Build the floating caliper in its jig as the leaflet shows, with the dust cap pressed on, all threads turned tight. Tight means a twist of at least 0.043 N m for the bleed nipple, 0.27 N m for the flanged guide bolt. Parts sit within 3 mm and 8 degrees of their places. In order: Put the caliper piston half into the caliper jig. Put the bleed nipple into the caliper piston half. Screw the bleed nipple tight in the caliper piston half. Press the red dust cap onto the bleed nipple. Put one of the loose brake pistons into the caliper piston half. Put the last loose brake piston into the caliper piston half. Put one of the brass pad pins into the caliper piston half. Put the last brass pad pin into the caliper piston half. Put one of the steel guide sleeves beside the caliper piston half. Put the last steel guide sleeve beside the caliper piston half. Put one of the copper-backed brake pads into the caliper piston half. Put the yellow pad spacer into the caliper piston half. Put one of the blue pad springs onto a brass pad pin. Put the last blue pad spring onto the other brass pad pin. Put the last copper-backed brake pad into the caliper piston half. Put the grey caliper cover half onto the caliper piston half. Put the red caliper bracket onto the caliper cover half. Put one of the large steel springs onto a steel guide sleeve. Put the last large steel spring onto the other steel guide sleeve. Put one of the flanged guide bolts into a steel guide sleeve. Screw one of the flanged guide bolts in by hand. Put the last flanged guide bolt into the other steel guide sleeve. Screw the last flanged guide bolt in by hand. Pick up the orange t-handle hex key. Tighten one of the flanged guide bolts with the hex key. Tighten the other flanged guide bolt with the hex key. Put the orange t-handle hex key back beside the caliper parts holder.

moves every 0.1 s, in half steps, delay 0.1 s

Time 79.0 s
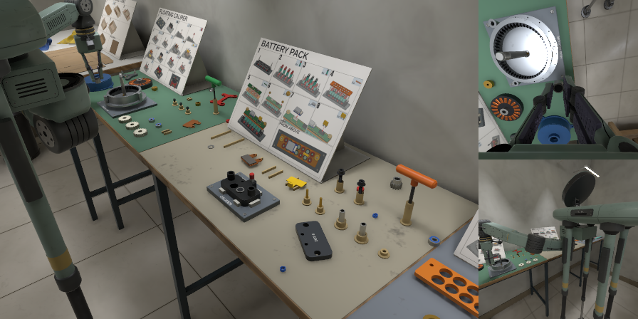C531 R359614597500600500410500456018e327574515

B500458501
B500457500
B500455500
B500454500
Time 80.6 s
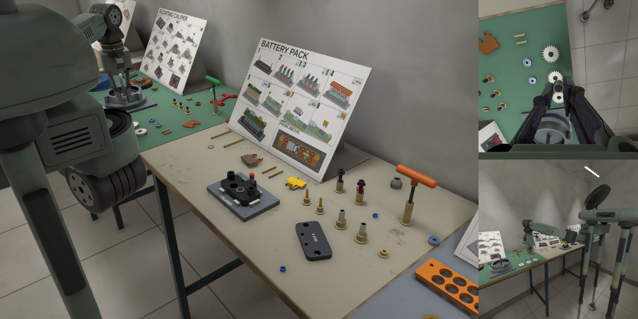C531 R400614540500600500411500455018e368574458

B500477500
B500481500
B500484500
B500488500
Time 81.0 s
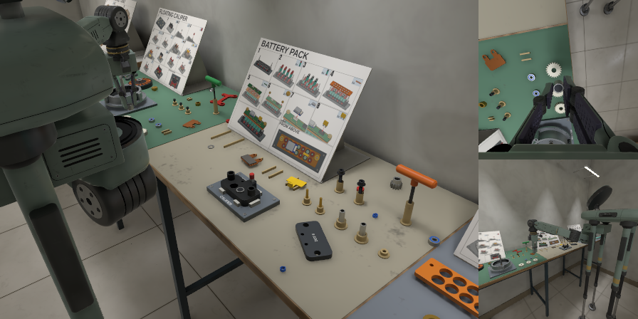C531 R406614532500600500411500455018e374574450

B500492500
B500496500
hold
hold
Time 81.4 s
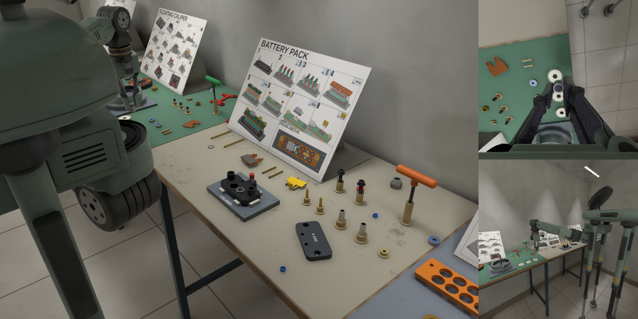C531 R408614529500600500411500455018e376574447

hold
R502482496
R508464490
R526462473
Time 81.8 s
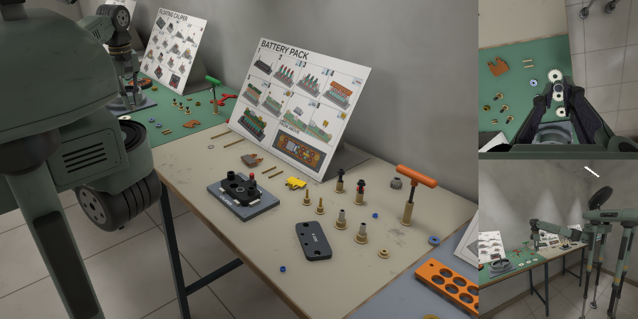C531 R409611528500600500411500455018e377573447

R543472455
R559484436
R570494423
R577500416
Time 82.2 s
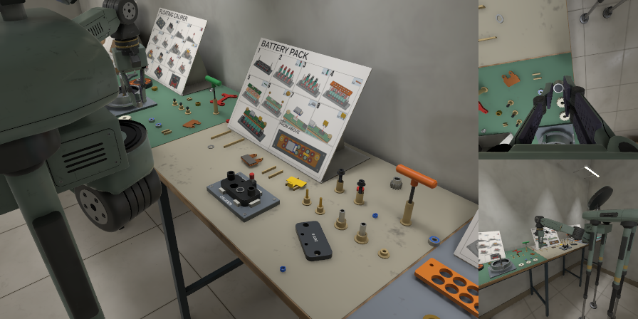C531 R419606517500600501411500455018e375569443

R581500414
R583500412
R583500410e501482490
R585500409e505478492
